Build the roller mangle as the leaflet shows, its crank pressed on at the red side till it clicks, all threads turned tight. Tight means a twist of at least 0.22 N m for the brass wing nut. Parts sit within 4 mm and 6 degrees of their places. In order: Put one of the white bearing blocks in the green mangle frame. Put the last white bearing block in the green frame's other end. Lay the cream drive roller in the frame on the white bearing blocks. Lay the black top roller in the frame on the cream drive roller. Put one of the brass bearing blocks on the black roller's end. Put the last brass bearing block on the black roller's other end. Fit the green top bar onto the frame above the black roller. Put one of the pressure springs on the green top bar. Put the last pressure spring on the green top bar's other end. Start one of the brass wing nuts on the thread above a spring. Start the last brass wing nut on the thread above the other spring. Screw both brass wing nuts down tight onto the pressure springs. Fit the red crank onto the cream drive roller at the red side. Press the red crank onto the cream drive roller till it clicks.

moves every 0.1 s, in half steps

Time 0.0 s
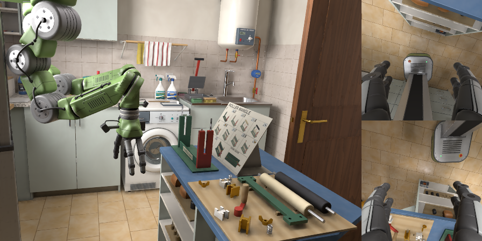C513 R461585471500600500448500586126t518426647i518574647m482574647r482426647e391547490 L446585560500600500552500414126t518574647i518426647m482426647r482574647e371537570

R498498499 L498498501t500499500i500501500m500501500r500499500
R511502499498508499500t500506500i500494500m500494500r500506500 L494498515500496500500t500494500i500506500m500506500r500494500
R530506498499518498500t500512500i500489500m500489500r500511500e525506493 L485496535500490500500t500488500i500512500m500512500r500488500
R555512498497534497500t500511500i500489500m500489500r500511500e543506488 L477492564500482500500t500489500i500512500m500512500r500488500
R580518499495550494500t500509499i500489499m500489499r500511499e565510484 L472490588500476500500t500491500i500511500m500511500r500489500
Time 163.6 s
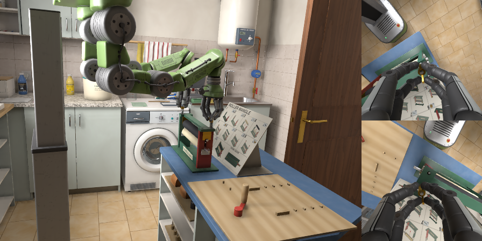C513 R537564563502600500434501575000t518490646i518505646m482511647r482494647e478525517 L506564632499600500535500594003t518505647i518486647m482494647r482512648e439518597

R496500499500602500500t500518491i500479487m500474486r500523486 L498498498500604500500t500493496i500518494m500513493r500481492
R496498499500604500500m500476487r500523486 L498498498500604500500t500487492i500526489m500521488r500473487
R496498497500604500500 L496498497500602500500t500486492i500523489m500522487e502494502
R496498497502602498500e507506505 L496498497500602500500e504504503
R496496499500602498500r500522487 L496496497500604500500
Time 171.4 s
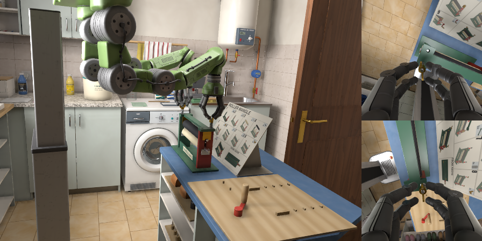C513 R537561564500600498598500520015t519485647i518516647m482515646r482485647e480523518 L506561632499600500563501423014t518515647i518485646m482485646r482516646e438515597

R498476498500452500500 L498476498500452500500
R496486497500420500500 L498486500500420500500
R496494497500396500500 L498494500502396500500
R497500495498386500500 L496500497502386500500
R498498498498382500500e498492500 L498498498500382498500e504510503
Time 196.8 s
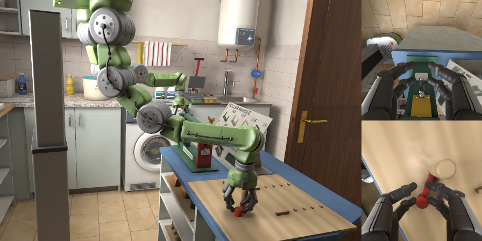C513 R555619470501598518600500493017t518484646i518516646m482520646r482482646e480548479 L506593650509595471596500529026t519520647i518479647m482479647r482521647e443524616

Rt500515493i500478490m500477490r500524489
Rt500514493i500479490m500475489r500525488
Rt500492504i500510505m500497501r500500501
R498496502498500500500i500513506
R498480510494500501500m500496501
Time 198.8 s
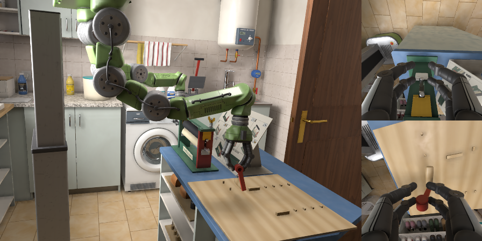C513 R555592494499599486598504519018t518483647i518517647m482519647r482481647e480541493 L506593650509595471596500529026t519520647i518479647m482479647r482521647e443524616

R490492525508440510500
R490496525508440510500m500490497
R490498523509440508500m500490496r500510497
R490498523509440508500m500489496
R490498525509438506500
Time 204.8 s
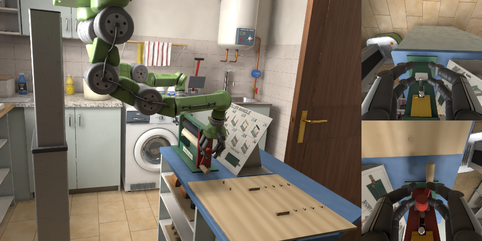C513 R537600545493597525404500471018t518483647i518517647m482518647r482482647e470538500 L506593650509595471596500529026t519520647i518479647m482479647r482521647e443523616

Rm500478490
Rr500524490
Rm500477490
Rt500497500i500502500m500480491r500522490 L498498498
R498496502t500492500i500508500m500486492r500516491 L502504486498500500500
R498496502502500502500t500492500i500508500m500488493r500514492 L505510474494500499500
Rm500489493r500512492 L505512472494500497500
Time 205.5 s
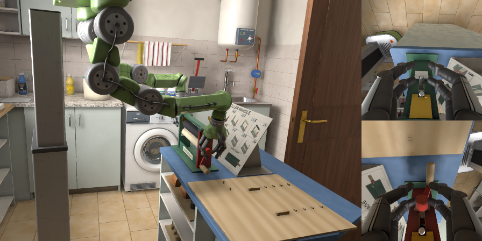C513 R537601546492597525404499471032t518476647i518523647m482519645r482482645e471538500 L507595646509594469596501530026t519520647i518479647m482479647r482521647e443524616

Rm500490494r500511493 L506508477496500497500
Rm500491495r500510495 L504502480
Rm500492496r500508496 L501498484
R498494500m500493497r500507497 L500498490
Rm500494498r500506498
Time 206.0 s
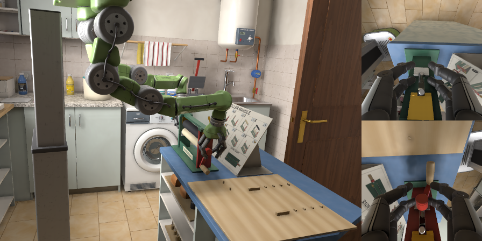C513 R537600546492596525404499471035t518475647i518525647m482519644r482481644e471537500 L508596642510594468596500530026t519520647i518479647m482479647r482521647e443526613

Rm500495499r500505499
Rm500496499r500504499
Rm500497500r500503500
Rm500498500r500501500
Rm500499500r500500501
Rm500500499r500499501
Rm500501500r500498501
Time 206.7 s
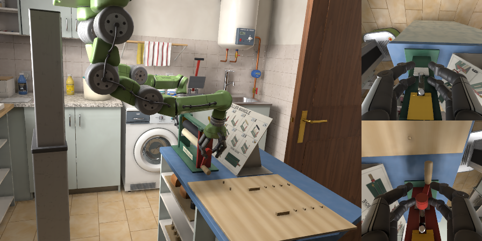C513 R537600546492596525404499471035t518475647i518525647m482520645r482480645e471537500 L508596643510594467596500529026t519520647i518479647m482479647r482521647e443526613

Rm500502501r500498501
Rm500502501r500497501
Rm500503501r500496501
Rm500503501
hold
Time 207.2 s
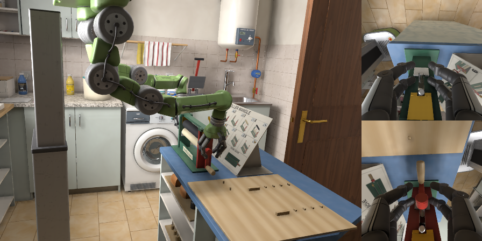C513 R537600546492596525404499471035t518475647i518525647m482524646r482476647e471537500 L508596643510594467596500529026t519520647i518479647m482479647r482521647e443526613

hold
Rm500501500r500499500
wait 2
R499498494
R499498492
R502498488
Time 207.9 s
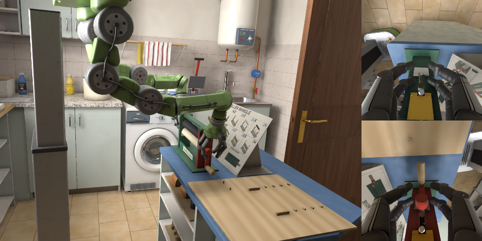C513 R538600545492596525404499471035t518475647i518525647m482525647r482475647e471537500 L508596643510594467596500529026t519520647i518479647m482479647r482521647e443526613

R502498486
R502498486
R502498486
R502498486
R500498488t500502500i500498500m500498500r500502500
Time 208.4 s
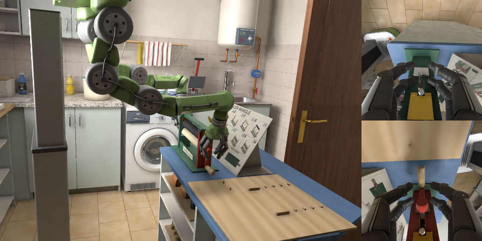C513 R539600542492596525404499471035t518475647i518525647m482525647r482475647e471537499 L508596643510594467596500529026t519520647i518479647m482479647r482521647e443526613

R499498492t500507498i500490498m500491498r500510498
R499498494t500502500i500498500m500498500r500502500
hold
hold
Rt500502500i500498500m500498500r500503500
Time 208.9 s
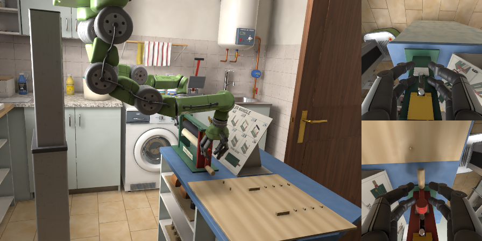C513 R539600541492596525404499471029t518477647i518522647m482522646r482478647e471537499 L508596643510594467596500529026t519520647i518479647m482479647r482521647e443526613

Rt500505500i500495500m500495500r500505500
Rt500505500r500505500
Rt500505500i500495500m500496500r500505500
R498498500t500505500i500495500m500495500r500505500
Rt500505500i500495500r500505500
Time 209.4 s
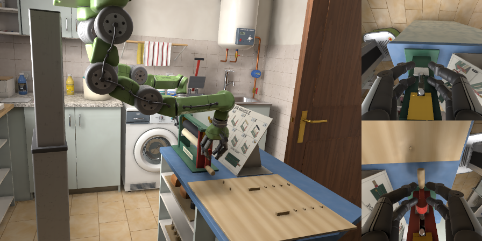C513 R539600541492596525404499471016t518484647i518516647m482517646r482484647e471537499 L508596643510594467596500529026t519520647i518479647m482479647r482521647e443526613

Rt500505500i500495500m500495500r500505500
Rt500505500i500495500m500495500r500505500
Rt500505500i500495500m500495500r500505500
Rt500505500i500495500m500495500r500505500
Rt500505500i500495500m500495500r500505500
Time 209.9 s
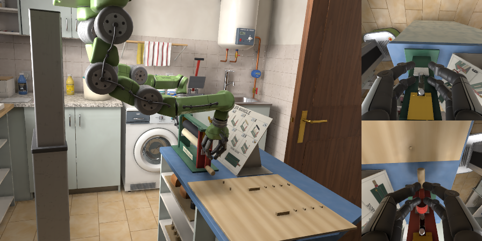C513 R539600541492596525404499471001t518492647i518509647m482510647r482491647e471537499 L508596643510594467596500529026t519520647i518479647m482479647r482521647e443526613

Ri500495500m500495500r500505500
Rt500501499i500498499m500498499r500502499
R498500500t500513494i500482491m500483492r500517491
Rt500508496i500489495m500490495r500510495
Rt500505499i500494498m500495498r500505498
R498498500t500503499
Rm500496498
Ri500494497
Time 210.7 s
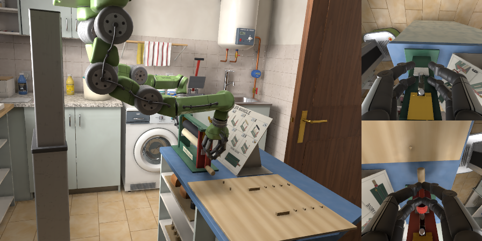C513 R539600541492596525404499471000t518495647i518507647m482507646r482494646e471537499 L508596643510594467596500529026t519520647i518479647m482479647r482521647e443526613

Rm500496498
R498498502r500504498 L496498497
R497498506i500495498
R497500508t500503498 L496498497
R494500509
R494500511 L499498496
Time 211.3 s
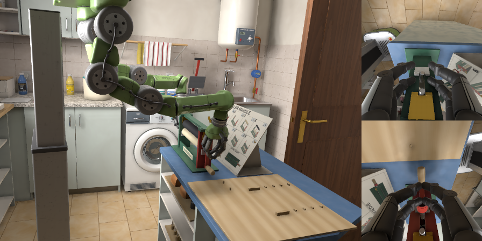C513 R539600542492597525404499471000t518494647i518507647m482507646r482494646e471537499 L508596642510594468596500529026t519520647i518479647m482479647r482521647e443526613

R493498515 L501498496
R493498517 L501500496
R490498521 L499500494
R490498523m500496499 L500500490
R489498527i500496498 L502500488
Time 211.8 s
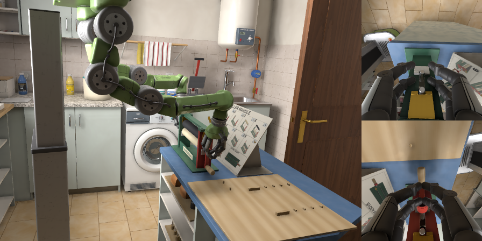C513 R539600543492597524404500471000t518494646i518507647m482508646r482495646e471537500 L508595642510595469596500529026t519520647i518479647m482479646r482521647e443526613

R487498530r500503499 L502500486r500501500
R486500532t500502499
Rt500502498m500496499 L503500484
R486500534
hold
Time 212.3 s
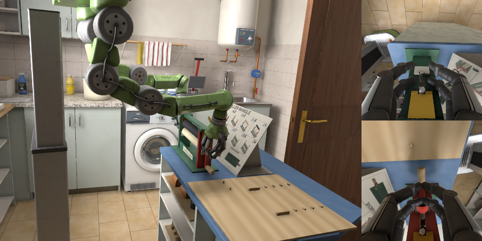C513 R539600543493597523404500471000t518494646i518507646m482508645r482495645e471537500 L508595641509595470596500529026t519520647i518479647m482479646r482521646e443526612

R484500536 L503500482
hold
hold
R487500528 L502500486m500499501
R488500520 L502500490
R492500513 L499500496
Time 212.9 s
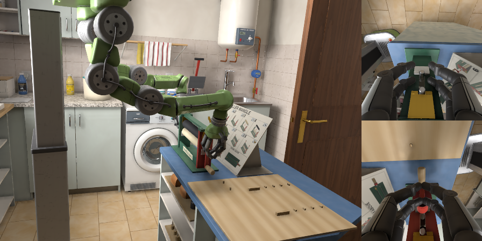C513 R539600543492597524404500471000t518494646i518507646m482508646r482495645e471537500 L508595642509595469596500529026t519520647i518479647m482479647r482521646e443526613

R493500507m500496499r500502499 L498500500
R495500503t500497500i500503500m500502500r500496500 L495500503
R496500499t500486501i500513501m500513501r500485501 L495500505
Rt500480500i500520500m500520501r500479501 L495500505
R498498498t500483500i500518500m500520501r500479501
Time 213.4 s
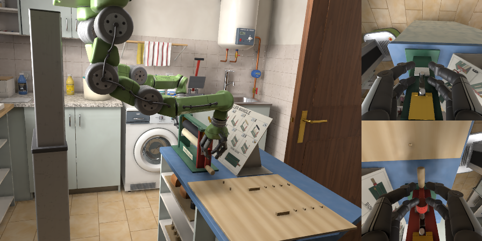C513 R538600543492596525404499471025t518478646i518520647m482520646r482482646e471537500 L508596643510594467596500530026t519520647i518479647m482479647r482521646e443526613

Rt500491500i500511500r500482501 L498498500m500500499
R499500496m500504500r500493500
Ri500501500r500499500
R498500500t500501500m500498500r500503500
R498500502
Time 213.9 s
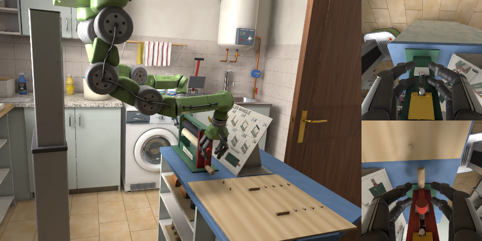C513 R538600542492596525404499471037t518473646i518526647m482527646r482472646e471537499 L508596643510594467596500529026t519520647i518479647m482479646r482521646e443526613

R498500502
R497500504i500499500m500499500r500502500
R497500506
R494498509
R494498513
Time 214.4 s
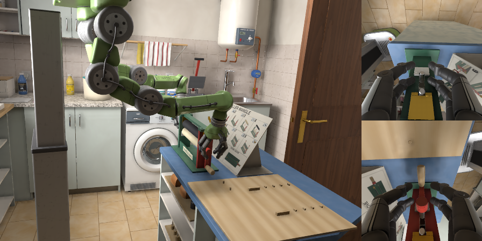C513 R538600544492596525404499471036t518474646i518526647m482526646r482475646e471538500 L508596643510594467596500529026t519520647i518479647m482479646r482521646e443526613

R493498515
R494498513
R495498507
R497500504t500502500i500497500m500498500r500502500
R498500502t500504500i500495500m500496500r500504500
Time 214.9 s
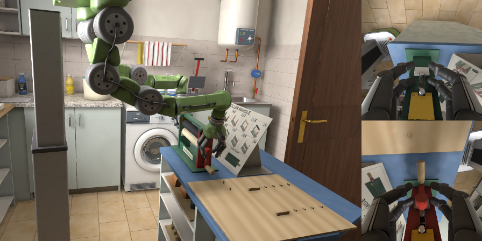C513 R537600547492596525404499471034t518475646i518524647m482525646r482476646e471538501 L508596643510594467596500529026t519520647i518479647m482479646r482521646e443526613

Rt500504500m500496500
Rt500504500i500495500m500496500r500504500
R498498498t500504500i500496500m500496500r500504500
R499498496t500501499i500497499r500503499
Rt500506498i500490497m500490497r500511497
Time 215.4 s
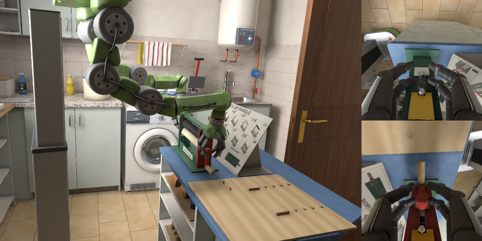C513 R537600547492596525404499471022t518480646i518518646m482521647r482479646e471538501 L508596643510594467596500529026t519520647i518479647m482479646r482521646e443526613

R499498496t500512495i500482492m500481492r500520492
R499498494t500515494i500478490m500476489r500525489
R501498492i500484492
R502498490t500505498i500493497
Rt500491505i500515507m500499501r500502501
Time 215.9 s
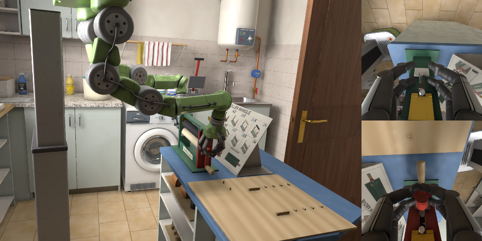C513 R537601547491596525404499471000t518491642i518503640m482519646r482481646e471538501 L508596643510594467596500530026t519520647i518479647m482479646r482521646e443526613

hold
hold
Rm500497500r500504500
hold
Rm500496500r500505499
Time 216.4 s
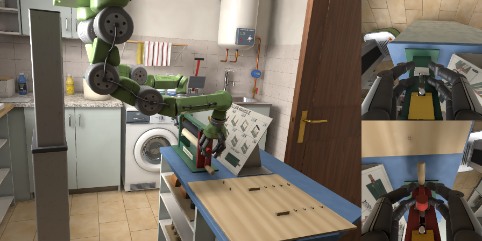C513 R537600546492596525404499471019t518482647i518517647m482520647r482480648e471538500 L508596642510594467596500529026t519520647i518479647m482479646r482521646e443526613

Rt500494500i500506500m500502499r500499499 L495498507
R498498498t500492500i500508500m500505499r500496498 L490496523
R500496488m500505499r500495498 L488490534t500506499i500495499m500495500r500505500
R505490474 L485482540504500501500t500508499i500493499m500493500r500507500e504496523
R508478465498500498500t500497500i500504500m500504500r500495500 L483464548508500503500t500506500i500494500e502492521
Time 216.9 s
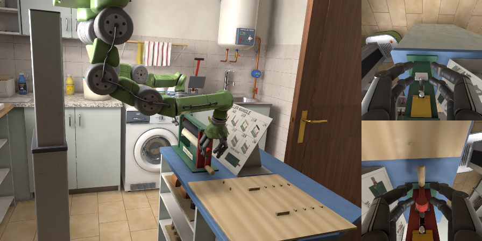C513 R538599542492596525404499471035t518474647i518525647m482525647r482475646e471538500 L505593651509595469596500529036t519526646i518474646m482474646r482526647e443525617

R512464457496500497500t500493500i500508500m500508500r500491501 L480444553511500504500
R515448448492500499500i500508500 L480434555513500504500
R515432440490500498500 L481438551511500504500
R517424440488500498500 L486448542509500504500
R516432446488500498500 L488464530508500503500
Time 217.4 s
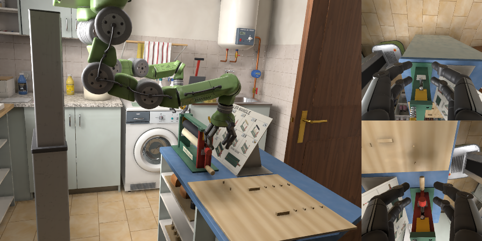C513 R543582528495598518404500471050t518468647i518533647m482533647r482467647e472531497 L501578665506598479595500530039t519528647i518472647m482472646r482528647e443517622

R512448457492498499500 L493480517
R510462469494498499500
R505476483496500499500 L498496498
R499490492
hold
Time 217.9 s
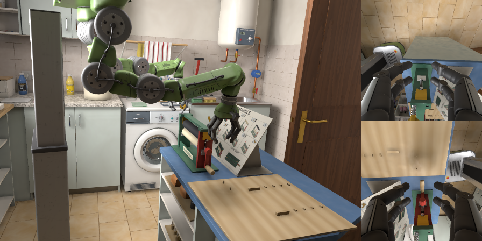C513 R545576522496599514404500471050t518468647i518533647m482533647r482467647e473527496 L500576667506598480595501530039t519528647i518472647m482472646r482528647e444515623

hold
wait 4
R498500498 L499498496
hold
L498498498
hold
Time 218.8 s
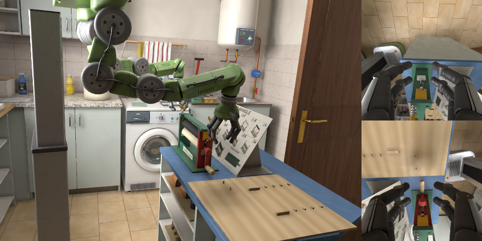C513 R545576522496599514404500471050t518468647i518533647m482533647r482467647e473527496 L501576667506598480596501530039t519528647i518472647m482472646r482528647e444515623

hold
hold
hold
hold
hold
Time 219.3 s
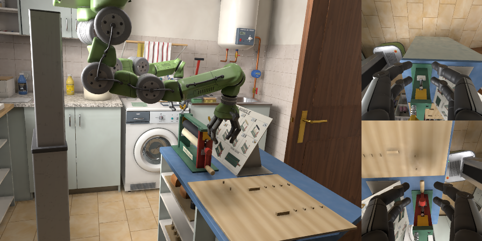C513 R545576522496599514404500471050t518468647i518533647m482533647r482467647e473527496 L501576667506598480596501530039t519528647i518472647m482472646r482528647e444515623

done
